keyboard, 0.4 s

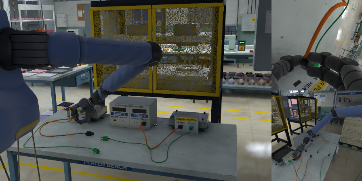R -415 627 1840, -70 61 38, -61 -78 12, 10, tips 0 -42 174, 15 -10 159, -15 -9 157. Base. Camera 700, -1 24 97, 100 3 0

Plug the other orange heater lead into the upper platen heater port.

> d2 f1 w1 i1 e4 j3 x10
